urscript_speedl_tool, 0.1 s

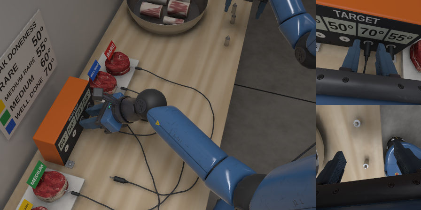R 287 746 939, -5 99 10, 96 8 -26, 94. L -183 789 532, -77 60 23, 29 0 96, 32. Base. Camera 848, 1 81 59, 100 -1 0

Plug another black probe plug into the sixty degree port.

speedl(in_tool([0.000, 0.000, 0.000, 0.00, 0.00, 0.00]), a=5) # right
rq_move(0) # right
speedl(in_tool([0.017, 0.003, -0.060, 0.00, 0.00, 0.00]), a=5) # left
rq_move(167) # left
set_base([0.000, 0.000, 0.00])
